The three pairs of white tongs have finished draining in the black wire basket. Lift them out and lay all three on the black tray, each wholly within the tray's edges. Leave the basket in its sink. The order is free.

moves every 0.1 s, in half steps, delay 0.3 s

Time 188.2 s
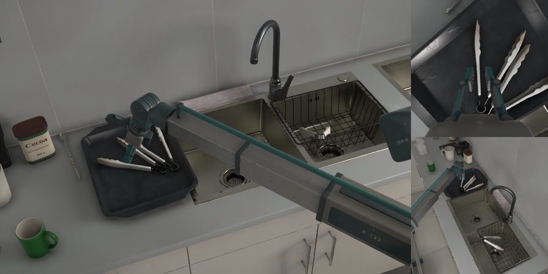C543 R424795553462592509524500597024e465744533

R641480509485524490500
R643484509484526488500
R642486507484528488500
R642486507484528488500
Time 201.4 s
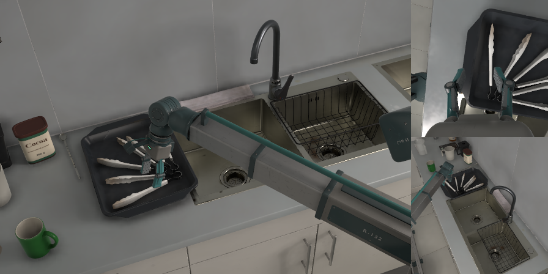C543 R445784515472594481445500583060e481735514

R509474460
R505484479
hold
hold
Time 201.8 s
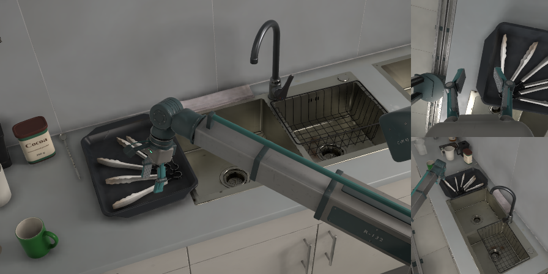C543 R447776503472594481445500583060e484727502

hold
hold
hold
hold
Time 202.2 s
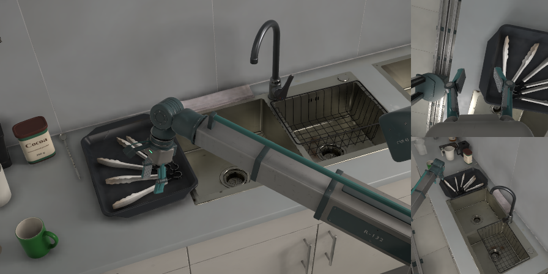C543 R448774502472594481445500583060e485725500

hold
hold
hold
hold
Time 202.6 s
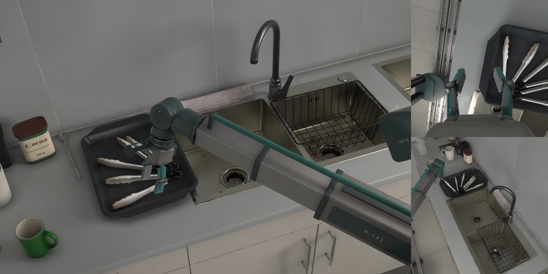C543 R448774502472594481445500583060e485726500

hold
